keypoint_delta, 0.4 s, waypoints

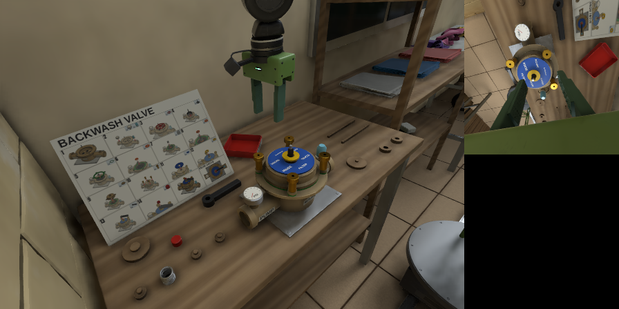R 58 261 523, 0 100 0, -60 0 80, 57. Base. Camera 529, -6 57 82, 99 11 0

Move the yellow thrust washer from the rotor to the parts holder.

R549548495502499500502500500 B500500500
